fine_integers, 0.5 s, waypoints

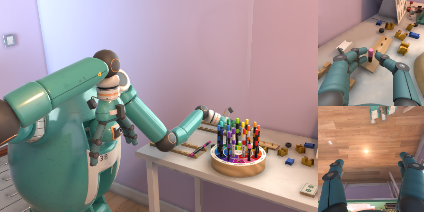R 303 -189 334, 0 0 -100, 18 98 -1, 126, tips 0 -75 146, 12 74 147, -12 74 147. L 455 686 47, 86 27 -42, 31 -95 1, 16, tips 0 17 145, 12 -16 147, -12 -16 146. Base. Camera 829 -924 764, -44 84 -33, 89 45 -5
30262,-18885,33423,-2786,-31274,77,12610,0,-7491,14558,1151,7364,14674,-1151,7364,14674,45505,68634,4679,-24897,-3945,-15909,1614,0,1718,14522,1152,-1612,14664,-1151,-1599,14646,0,0,0

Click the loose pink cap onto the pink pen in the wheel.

30232,-18869,33440,-2768,-31260,105,12610,0,-7487,14560,1152,7360,14675,-1151,7360,14675,45861,68845,4533,-24891,-3956,-15895,1070,0,1318,14522,1151,-1212,14664,-1151,-1199,14645,23,-11,3
